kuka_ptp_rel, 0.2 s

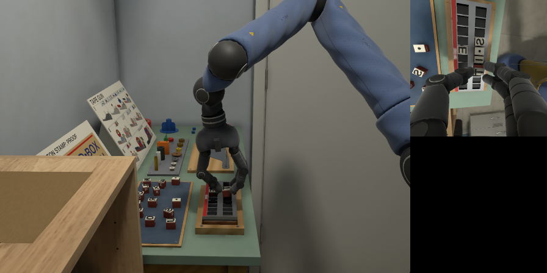R joints -9 134 11 123 -74 41 -26, 504 -503 93, -18 -3 -98, -91 38 16, 17, tips 0 -20 176, 15 19 178, -15 19 178. Torso joints 382. Base. Camera 875 383 523, -32 -90 -29, -94 34 -1

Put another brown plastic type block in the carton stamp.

PTP_REL {A1 -0.20, A2 -0.33, A3 -0.02, A4 0.48, A5 0.31, A6 -0.53, A7 0.55}
GRIP(2.9)
